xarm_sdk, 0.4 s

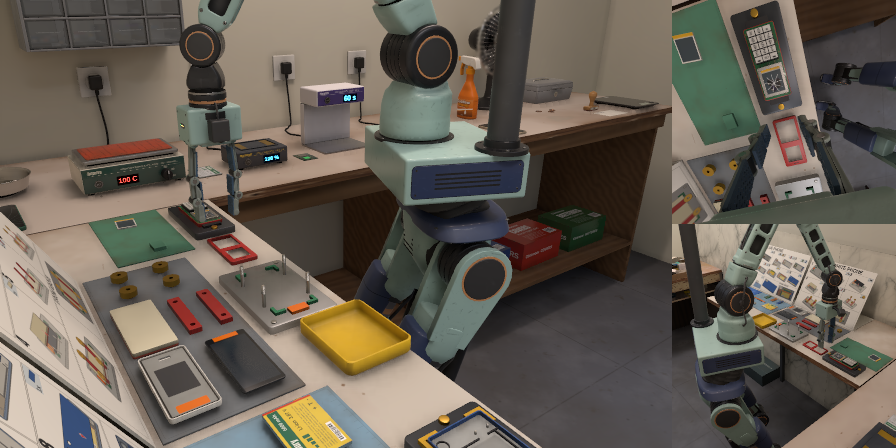R 405 13 68, 1 0 -100, -93 -38 -1, 51. Base. Camera 374 976 414, -18 -91 -38, -98 20 0
arm.set_servo_cartesian([405.2, 12.9, 68.4, -179.6, 0.0, -67.8])
arm.set_gripper_position(312)
base.move(0.0, 0.0, 0.0)

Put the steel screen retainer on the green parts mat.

arm.set_servo_cartesian([431.3, -55.1, 64.7, -179.8, 0.0, -67.8])
base.move(-0.1, 0.2, 0.0)
